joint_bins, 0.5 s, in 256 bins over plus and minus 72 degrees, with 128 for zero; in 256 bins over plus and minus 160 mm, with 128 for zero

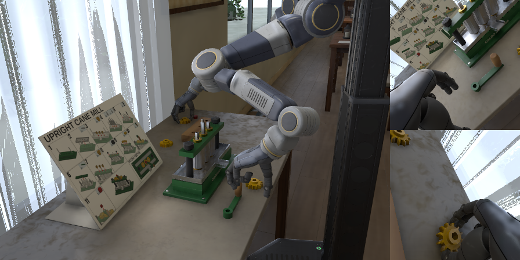R joints 54 55 -92 33 112 -38 -70, 563 -410 16, 0 0 -100, 89 45 0, 47, tips 15 17 124, 24 79 125, 6 79 125, -10 40 64, -21 39 58. L joints 10 61 120 109 -37 -110 -157, 239 386 133, 1 0 -100, -91 42 0, 70, tips 15 -4 125, 24 -89 125, 6 -89 126, -10 -40 66, -22 -39 60. Torso joints 679. Base. Camera 241 1200 622, 15 -91 -37, -99 -15 -3

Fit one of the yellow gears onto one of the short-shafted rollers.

137 133 119 147 119 131 146 82 128 132 127 128 124 127 128 124 127 128 128 125 128 129 126 128 128 128 128 128 128 128 185 128 128 128 128 128 128 128 128 128 128 128 128 128 128 128 128 128 128 128
